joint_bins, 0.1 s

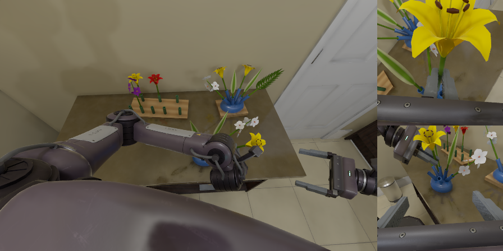R joints -21 70 10 99 -65 46 -164, 389 -288 248, 16 91 -37, 98 -17 0, 110. L joints 50 14 -85 113 -68 -89 -70, 411 -77 214, 77 -17 -62, -52 -72 -45, 7. Torso joints 866. Base. Camera 122 17 745, 53 16 -83, 29 -96 0

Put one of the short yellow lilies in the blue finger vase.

127 128 130 129 127 128 129 255 133 123 117 123 127 125 135 18 127 128 128 128
